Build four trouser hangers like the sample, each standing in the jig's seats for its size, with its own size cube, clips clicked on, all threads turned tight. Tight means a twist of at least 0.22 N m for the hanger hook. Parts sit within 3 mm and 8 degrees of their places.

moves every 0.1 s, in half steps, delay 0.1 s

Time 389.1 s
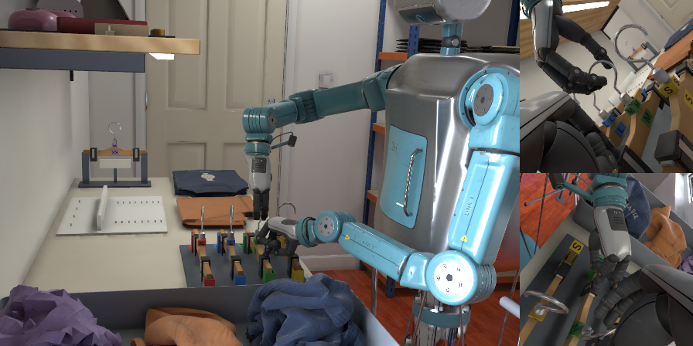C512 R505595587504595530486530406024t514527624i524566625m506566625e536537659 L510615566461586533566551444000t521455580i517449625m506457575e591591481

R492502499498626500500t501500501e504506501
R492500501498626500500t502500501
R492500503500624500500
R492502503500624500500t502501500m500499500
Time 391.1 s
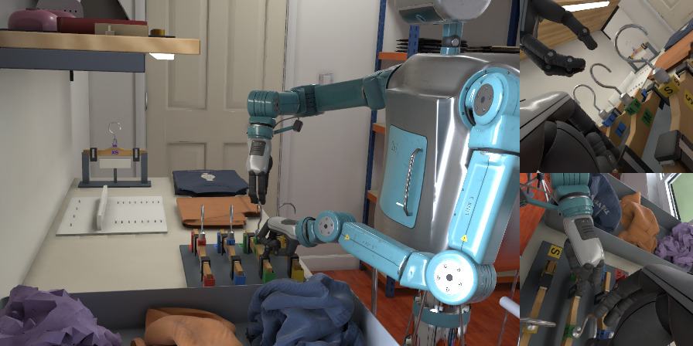C512 R505585587504595529485530406024t515527624i524566625m506567625e536533660 L510615566461586533566551445000t521455580i517450625m506457575e591591481

R501500508500374500500
R501504508500376500500e469496464 Li499497500
R499506506502376500500e469490462
R497518506502376500500
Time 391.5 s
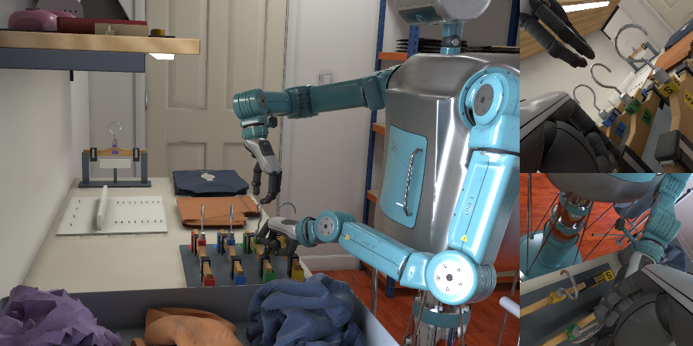C512 R505585588480595522564530429024t515527624i524566625m506567625e531534654 L510615566461586533566551445000t521455580i517450625m506457575e591591481

R495540507500374500500e477504463
R497544506500402498500
R496524502500450500500 Li499498500
hold
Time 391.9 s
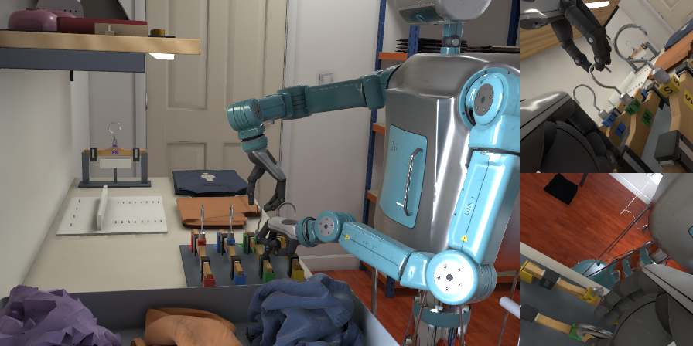C512 R505591588470595502595530494024t515527624i524566625m506567625e526534647 L510615566461586533566551445000t521455580i517449625m506457575e591591481

R498502500500498500500
hold
hold
R502512498500550500500
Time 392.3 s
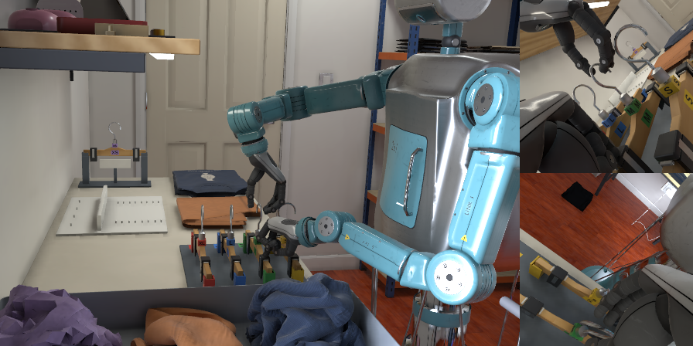C512 R504592588471596498595530506024t515527624i524566625m506567625e526534646 L510615566461586533566551445000t521455580i517450625m506457575e591591481

R503522496502600500500
R501518494502624500500
R499506494500624502500e525500537
R497502494498624502500
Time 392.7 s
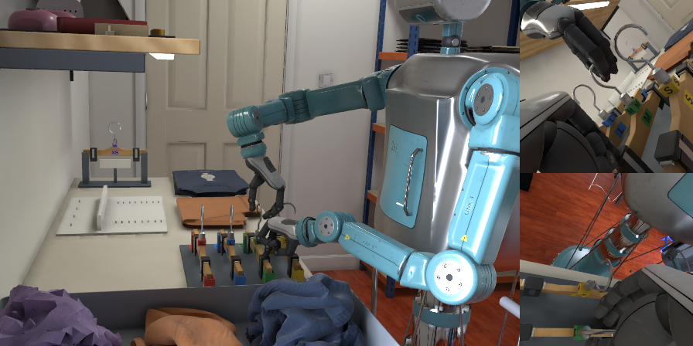C512 R505595588474595515584530454024t515527624i524566625m506567625e529537650 L510615566461586533566551444000t521455580i517450625m506457575e591591481

R497500494498624500500m500499500
R495500495498624498500
R493500495500624498500t501501501
R492502497500624500500
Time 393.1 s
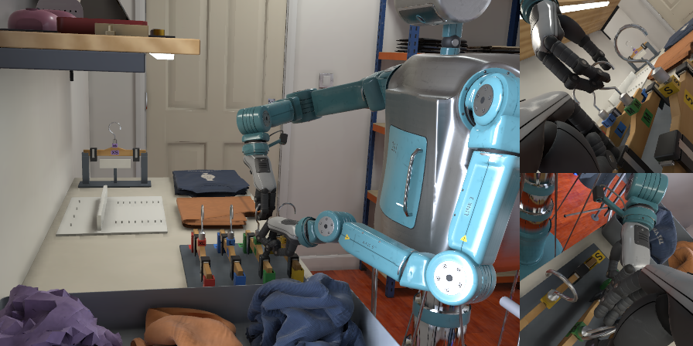C512 R506595587494595530517530406025t514527624i524566625m507567626e534537658 L510615566461586533566551445000t521455580i517450625m506457575e591591481

R492502497500626500500
R492502499500626500500
R492502501500624500500t501501500m499498500
R492500503500624500500m499498499e495512489
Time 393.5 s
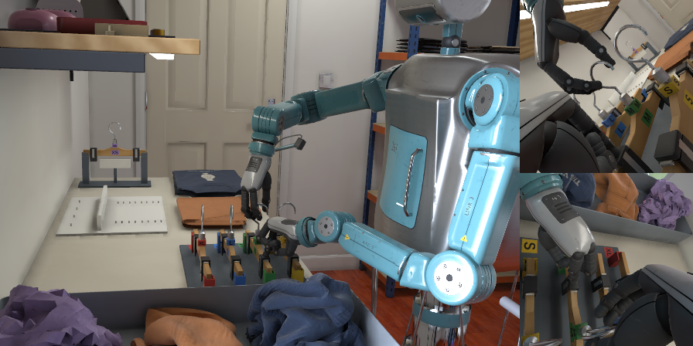C512 R505595587520595523438530428024t515527625i524566625m507567626e538538660 L510615566461586533566551444000t521455580i517450625m506457575e591591481

R492502503498626500500t502501499e487516479
R493502505500626502500e482522470
R495502505500624500500e481528462
R497500506500624500500t501500500m500499500
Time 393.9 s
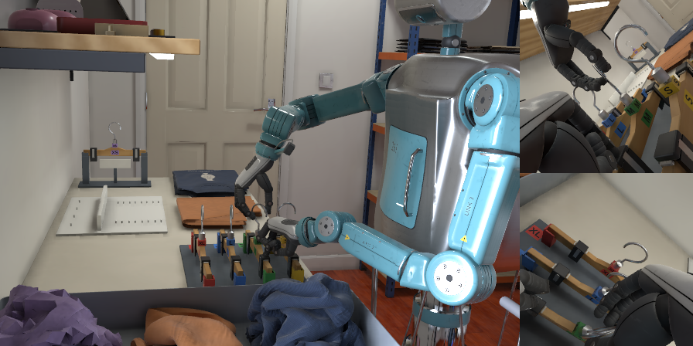C512 R504595586530595499405530503023t515528624i524566625m506566625e536542657 L510615566461586533566551445000t521455580i517450625m506457575e591591481

R497500506500608500500e477512463
R498498502502526500500
R499490496500436500500e501466522
R501474494500388500500m501500500e513458539
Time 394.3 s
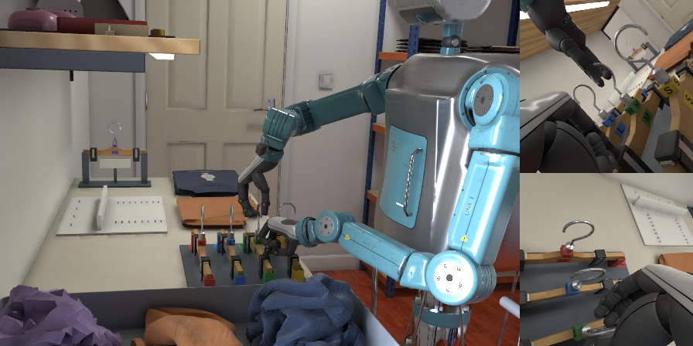C512 R504595587524596482424530558023t516528624i524566625m506565625e532544651 L510615566461586533566551445000t521455580i517450625m506457575e591591481

R501458494500376500500t499500500m500501500e517462540
R503456494500376500500
R503464496500376498500 Li499497500
R504480499500376498500
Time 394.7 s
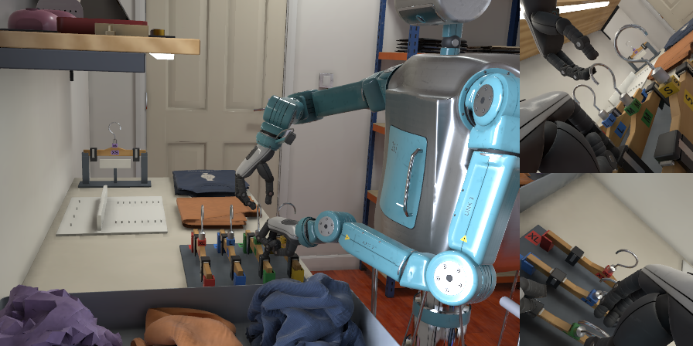C512 R505588586529596506406530482023t516528624i524566625m506566625e535537658 L510615566461586533566551445000t521455580i517449625m506457575e591592481

R504492501498376500500
R506500501498374500500
R504502501500374500500
R504502503500376500500
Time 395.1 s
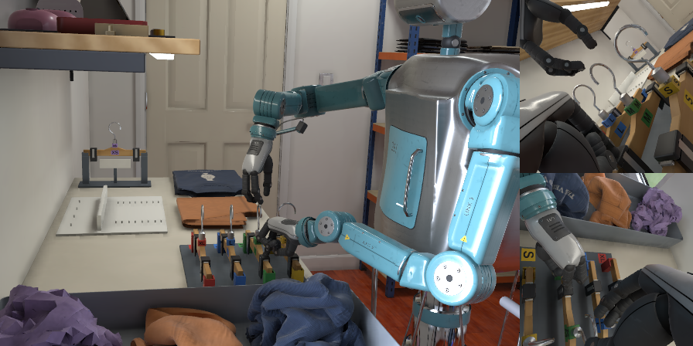C512 R506585587514595526455530416023t515528624i524566625m506566625e537534661 L510615566461586533566551444000t521455580i517449625m506457575e591592481

R503500506500376500500e479496476
R503500508500376500500
R501502506500374500500
R499506506500374500500
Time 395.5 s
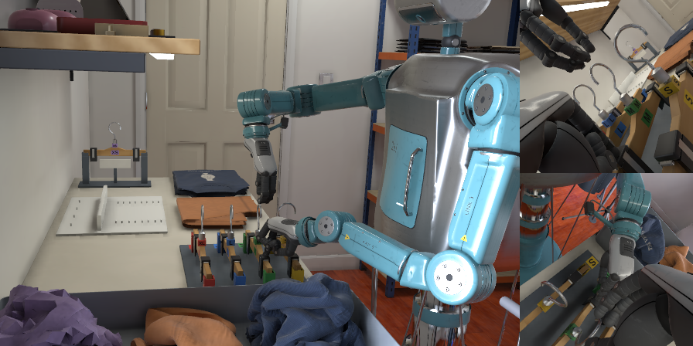C512 R506585588491595529527530408023t515528624i524566625m506566625e533533657 L510615566461586533566551444000t521455580i517449625m506457575e591591481

R497510508502376500500e469490462
R497530508502376500500e473494463
R495544507500384500500e480506466
R497536504500424500500
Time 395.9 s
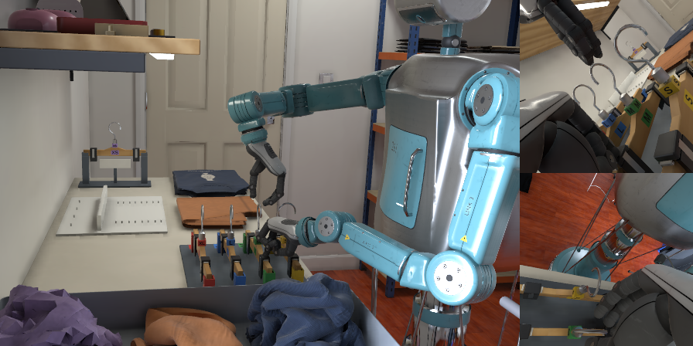C512 R505588588471595509592530474023t515528624i524566625m506566625e527533649 L510615566461586533566551445000t521455580i517449625m506457575e591591481

R498514502500470500500
R498502500
hold
Li500498500
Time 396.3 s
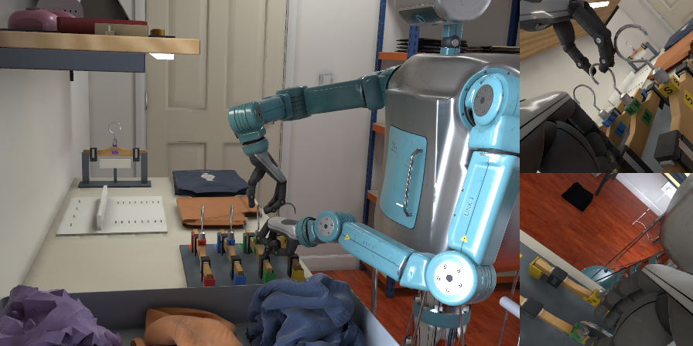C512 R505592589470595499595530506023t515528624i524566625m506566625e526534647 L510615566461586533566551444000t521455580i517449625m506457575e591591481

R500508498500528500500
R499520496500574500500
R499522494500610500500
R499512494500622500500e525506535 Li499498500
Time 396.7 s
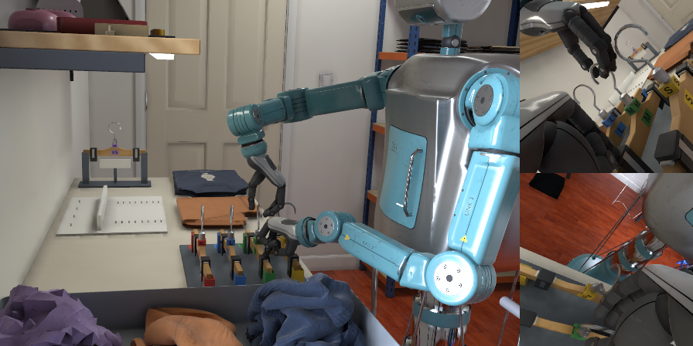C512 R505594588470595506594530484023t515528624i524566625m506566625e527535648 L510615566461586533566551445000t521455580i517449625m506457575e591591481

R499502492500624500500e527498539
R497500494500624500500e529498539
R495500495498624500500
R493500495498624500500
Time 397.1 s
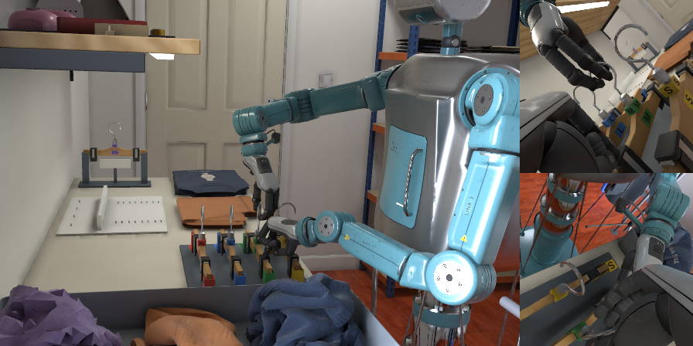C512 R505595588488595528537531412024t515527624i524566625m506567625e532536655 L510615566461586533566551444000t521455580i517450625m506457575e591591481

R493500495498624500500
R494500497500624500500t501500500m501500500
R492502497500626500500
R492502499500626500500
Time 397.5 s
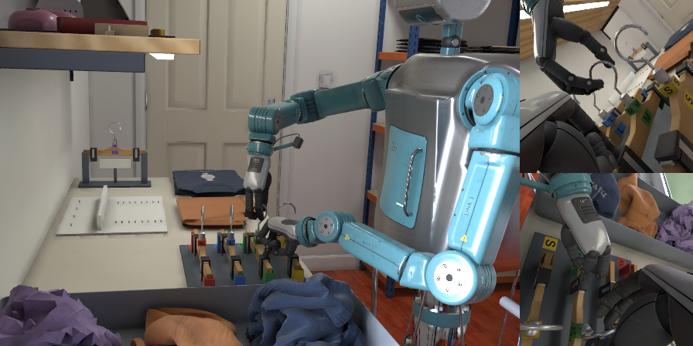C512 R505595587514595527455530416024t515527624i524566625m507567625e537537660 L510615566461586533566551444000t521455580i517450625m506457575e591591481

R492500501498624500500e497510492
R492500501498624500500
R492502503500626500500m499499500
R495502505500626500500
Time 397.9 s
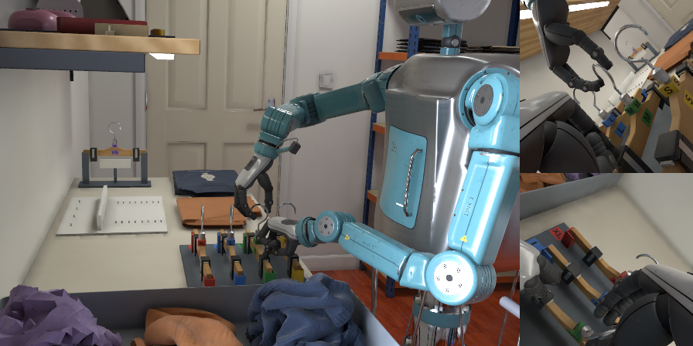C512 R504595586529596505406530482024t514527624i524566625m507567625e537540659 L510615566461586533566551444000t521455580i517450625m506457575e591591481

R497500506502626500500t502501500
R497500506502624500500e474520455
R498500502502572500500e479494474
R500496498502478500500t502501500
